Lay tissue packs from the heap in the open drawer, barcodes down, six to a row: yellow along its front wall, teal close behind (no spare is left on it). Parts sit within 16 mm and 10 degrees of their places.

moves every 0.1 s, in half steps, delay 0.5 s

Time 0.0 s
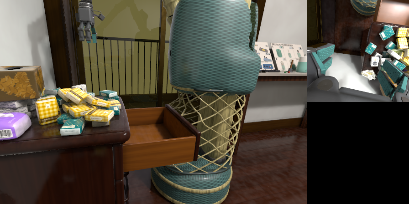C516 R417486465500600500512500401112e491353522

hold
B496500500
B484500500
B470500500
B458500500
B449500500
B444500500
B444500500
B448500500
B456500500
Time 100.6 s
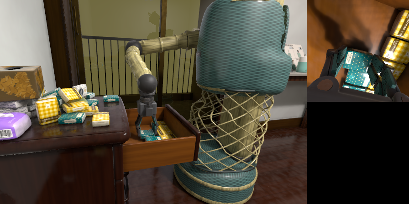C516 R495588420500600500596500526066e467492531

R498490499507498472500
R500490496509500468500e504522500
R506494494508500474500e506526497
R514498496505500484500
R518500501
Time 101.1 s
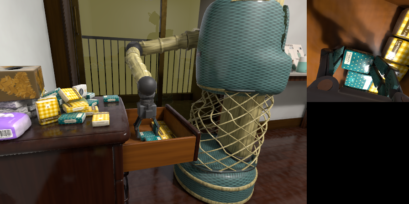C516 R495589420502600501596498527079e467493530

R521500503
R519500504
R511500502
hold
hold
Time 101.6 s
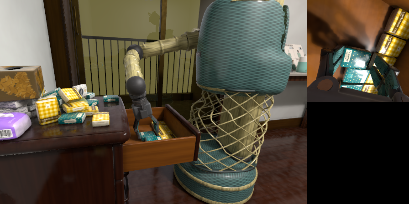C516 R497588420524597507593475526079e468498530

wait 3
R500492500498500508500
R498482499495500516500e495482504
R497472498495500520500
R494464499493500524500
R486446501493500524500e489444507
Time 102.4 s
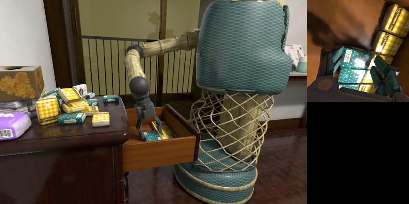C516 R500588420524597507593475526079e468498530

R477428503494500518500e490442510
R473414507497500510500e489436519
R470406508e490440525
R470402508502498501500e493442519
R472402505e495444516
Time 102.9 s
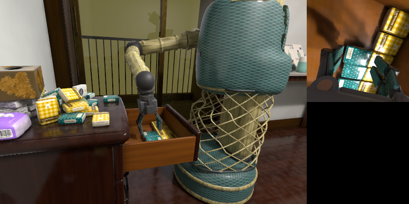C516 R499582420509600503596491527079e467491530

R472400505e495444520
R474402506501498498500
R474402506e500444516
R472402505500498500503e501452519
R464406507e501454522
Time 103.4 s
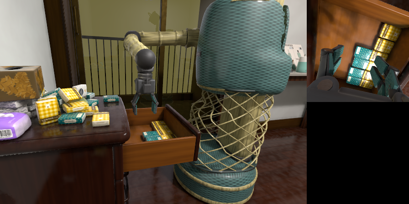C516 R492558422500600500596500527079e464474535

R453416510502498501500e502456520
R435448513503496499500e501474522
R418486518501494498500e499496525
R417524519500496500500e498516524
R426550517499496502503e496530514
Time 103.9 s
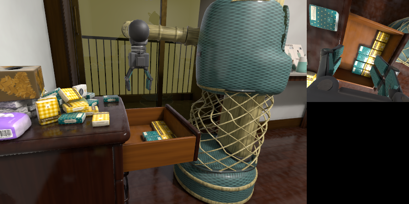C516 R484531423500600500596500529081e464459541

R435562513e496538514
R445564512500498500500e497538505
R456554512502498501500e499530506
R468538507501498503500e499520502
R485520503
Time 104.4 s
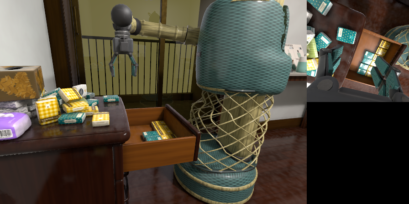C516 R466521427501600500595499533082e464454547

hold
R502502501
hold
R500502500
R501514498
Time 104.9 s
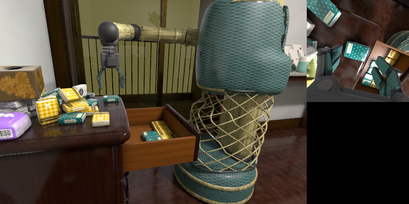C516 R452536430501600501594499535085e463463549

R501528498
R500538500e499524497
R500542500e500528500
R500538500e500520500
R502530501
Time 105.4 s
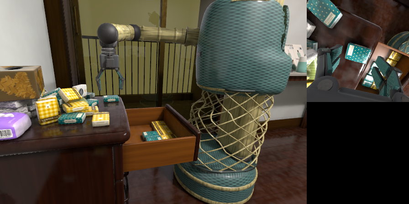C516 R451537431500600501594500535085e463463549

R500516500
R500504500
hold
R500500500500500500480
hold
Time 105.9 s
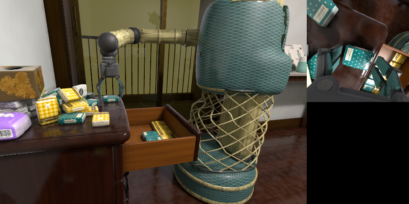C516 R451546430500600501594500535085e463469548

hold
hold
R500496500
R500480500
R500460500e499486506
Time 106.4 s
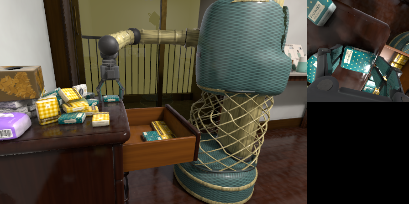C516 R451548431500600501594500535084e463469548

R500446500
R500446500
R501466498
hold
hold
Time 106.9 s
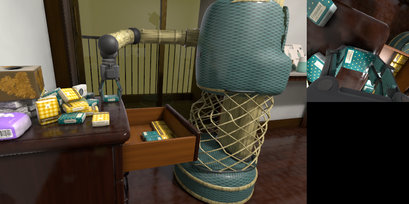C516 R451547431500600501594500535066e463468548

hold
hold
hold
hold
hold
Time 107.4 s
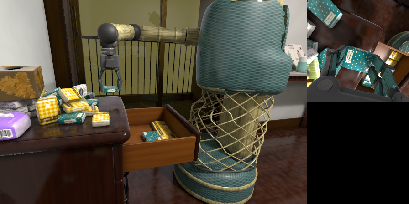C516 R451537430500600501594500535066e463463549

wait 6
R502476501e500494500
R504450500e501480503
R513426501500502500500e502462508
R525416501e503454506
R541412501500502500500e505450507
R556414502500504500500e506450506
R571422504500504500500e506456506
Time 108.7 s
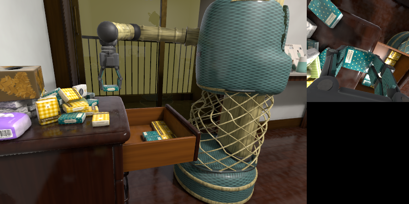C516 R451533431500600501594500535066e463462549

R579444504501504498500e505464503
R576498504501504498500e501494498
R567554504501504498500e497522498
R547590502501504498500e494540494
R532600500e493552492
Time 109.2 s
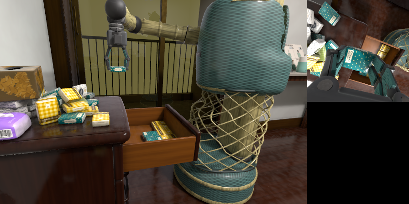C516 R462510431499600500595501532066e464450551

R522604501498502499500e494558494
R520606502e495560497
R518604501e497556494
R518604501500502500500e498558492
R518602501
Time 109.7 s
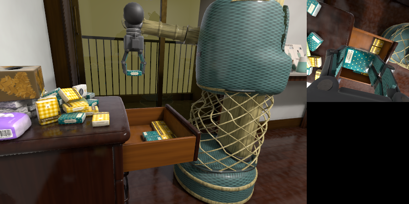C516 R479519432499600501596500529066e464450550

R518600501e502558489
R520598502e503566490
R520594502e504558489
R522590501e505552487
R523588500e506552490
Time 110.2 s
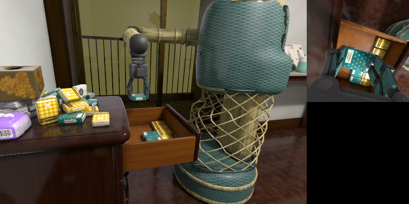C516 R484548432500600500596500527066e463466548

R518580501e507548492
R512568503e507540492
R507554500e506534494
R504540498498500499512
R503522499
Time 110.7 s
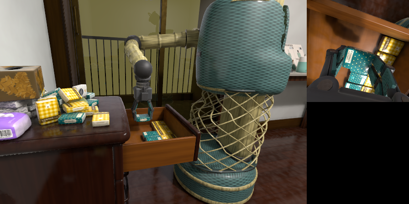C516 R490575432500600500596500527066e464482545

R500504500500500500500
R499498497
R499498497501500498500
R498492499504500486500
R496486500509500473500e502512504
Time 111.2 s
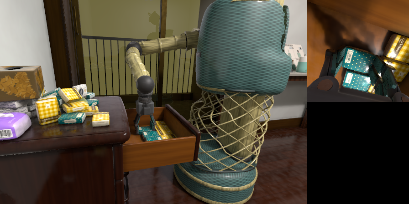C516 R492591433500600500596500527074e466492542

R500484500509500468500e503516502
R506488501506500473500e503516502
R512492503505500484500e502508501
R516498505e501504503
R519500504e501502503
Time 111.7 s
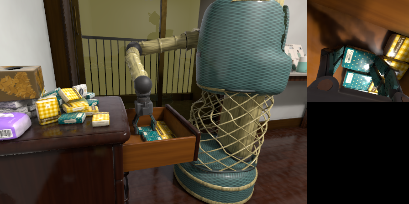C516 R492590432507600502596492527078e466493542

R518500506e501502503
R510498503
hold
hold
hold
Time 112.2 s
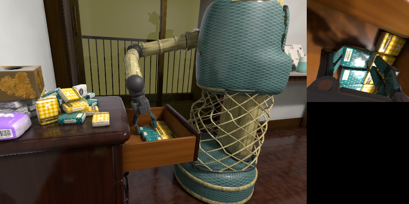C516 R494588433524597507593475527078e466496543

R500490500498500508500
R498480499495500516500
R495472497494500522500
R494466499493500524500e493462505
R485444503494500522500e491452511
R477422508496500519500e491440516
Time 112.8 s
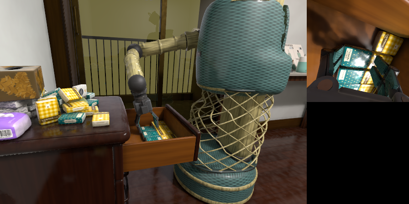C516 R496588433523597506593476526078e466495543

R472408509498502511500e492438521
R470402508e494438527
R471398506500504500500e496438523
R473396503500506500500
R476398502e500442516
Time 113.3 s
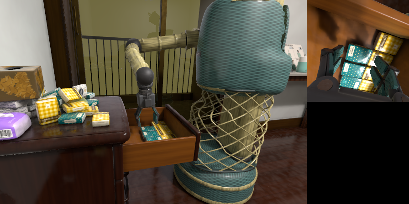C516 R493576434503600501596497527078e464482545

R477396500501504498500e502446513
R476398502501506498500e503446515
R476396502500506500500e505444512
R472398500502506501500e505446512
R465402501502508501503e506452510
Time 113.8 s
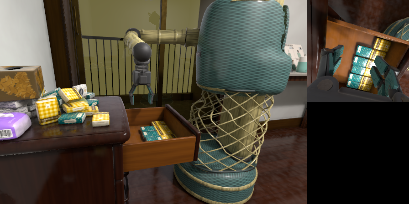C516 R487551435499600500597501524078e463467550

R447414504500510500500e506458513
R430432506501512498500e505468515
R411464506501514498500e503484511
R399496507502514501500e500502504
R398524508501514503500e497518501
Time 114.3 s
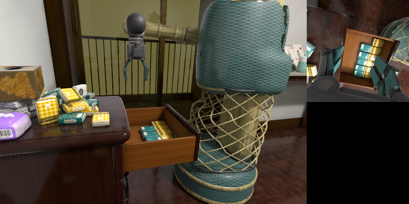C516 R480522436499600500598501519078e464452555

R403542509499514502500e496526502
R405550508499514502500e495530493
R404552507501512503503e495532488
R406554506501512503500e496532484
R408554507499514502500e496534484
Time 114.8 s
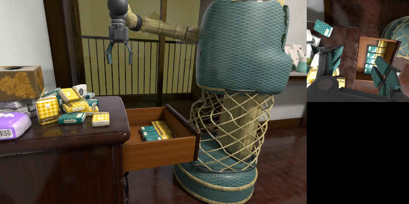C516 R459508438500600500600500508081e465446557

R417558508499512502500e497534482
R433564505501508503500e498534483
R457560503501506503500e498536487
R478546501
R493528500
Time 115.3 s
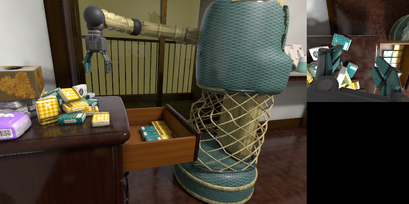C516 R433520440501600501600500495084e464454555

R498510499
hold
hold
R500514500
R500530500
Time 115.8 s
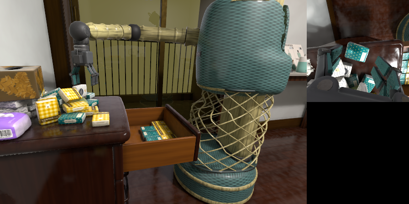C516 R417535441501600501599499488084e463463551

R500542500499502502500e499526502
R501542498497502501500
R500538500
R500530500
R501518498
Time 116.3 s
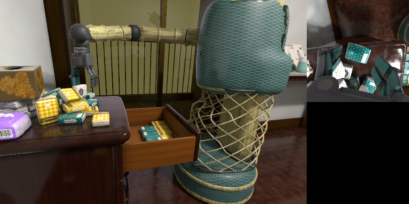C516 R417537441500600500599500488084e463464551

hold
hold
R500498500500500500480
hold
hold
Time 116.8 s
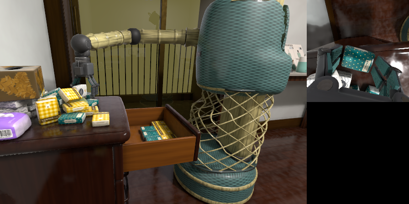C516 R417548441500600500599500487084e463469550

hold
R502498501
R502480501e500494504
R500460500e499484506
R500446500e500476504
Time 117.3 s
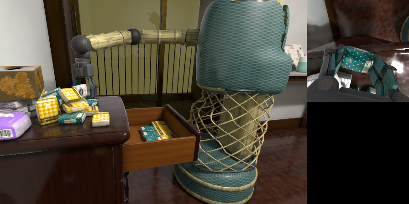C516 R416548441500600499599500487066e463470550

R500444500
R500464500
hold
hold
hold
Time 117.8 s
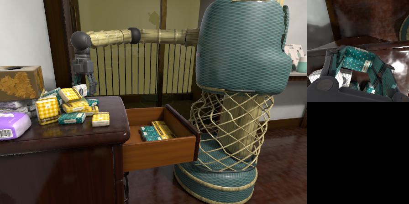C516 R417541441500600499599500487066e463466551

hold
R507478500
R516458500500498500500e501480510
R539442500500494500500e502474517
R563440499500490500500e503464523
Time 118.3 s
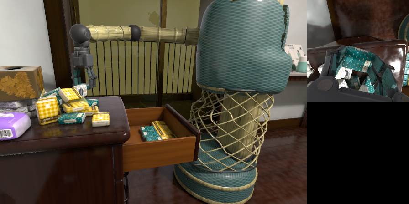C516 R417537441500600499599500487066e463464551

R580440498500488500500e504464525
R592446497501486498500e504466521
R595450499501486498500e504466516
R596452498501486498500e504472516
R597454496501486498500e504474509
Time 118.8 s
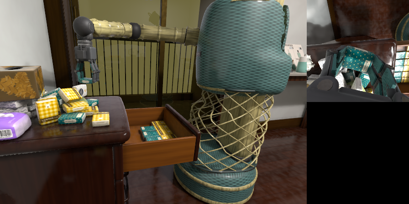C516 R423527441499600499599500490066e463460554

R599460497501486498500e504474505
R602480499501484498500e503482502
R600504498501484498500e500498500
R587538497501484498500e497516494
R571570497501486498500e494532490
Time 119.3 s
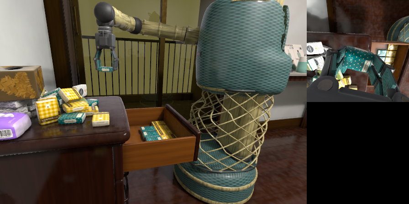C516 R448513441499600499600501503066e465450560

R551592499502490497500e493548489
R532598500499494497500e493554492
R523602500498494499500e495556493
R521604500500494500500e496556486
R522604499500494500500
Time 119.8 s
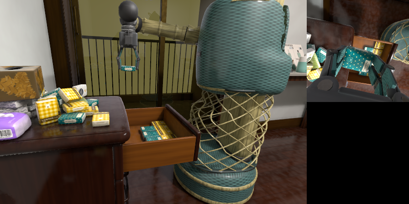C516 R473515440499600500599502517066e465447560

R521600500
R519598504500496500500
R519596507e502574497
R520592509500498500500e503578506
R520590514498498499500e505562503
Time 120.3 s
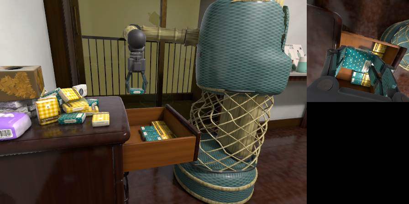C516 R481543440500600500597500523066e463462557

R518582517e505548507
R514574520e506542510
R506562517e506536506
R501550510e505530503
R501542505e504528500
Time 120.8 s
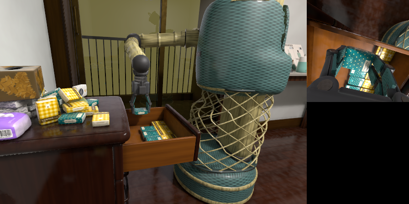C516 R487572442500600500596500526066e464480555

R500532500500500500513
R501518498
R500506500
hold
R500498500501500498500
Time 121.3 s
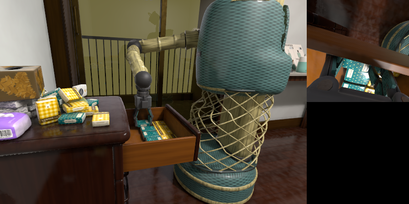C516 R489588446500600500596500527066e465489556

R498492499505500487500
R498486499508500474500e502508501
R500484500508500470500
R503486502507500472500
R511492502505500484500
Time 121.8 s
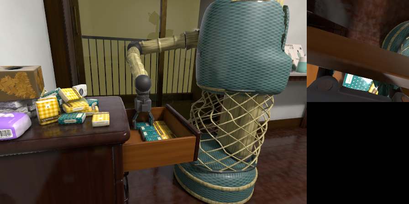C516 R489591446500600500596500527079e465491556

R516498505
R519500507
R518498506e501506505
hold
R502500501
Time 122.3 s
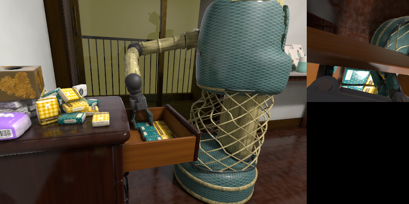C516 R489588446522597506594477526079e466493555

hold
hold
R500492496497500505500
R500482493495500513500
R498472492494500522500
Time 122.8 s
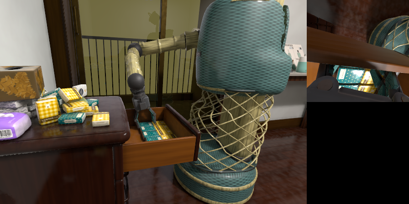C516 R493588447523597507594476526079e466493556

R497462489492500526507e493458492
R502442485494500522500e493456492
R504422481494500518518e493450492
R506410478497500510500e495446485
R508404479501500503512e496444484
R509404480e496442486
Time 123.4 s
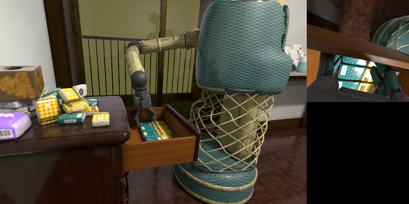C516 R492584446513599504595486527079e465489556

R508412482501500498507e498450487
R506430485e499464490
R504450489
R501474494
R501494498
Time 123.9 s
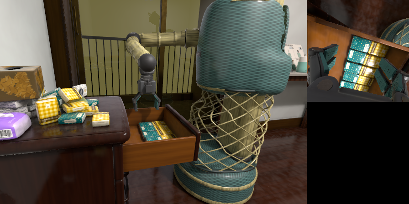C516 R493563441500600500596500527105e463475553

hold
hold
hold
hold
hold
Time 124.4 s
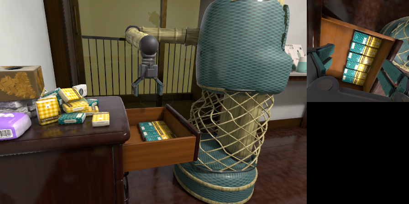C516 R495546437500600500596500527112e463465551

hold
hold
hold
hold
hold
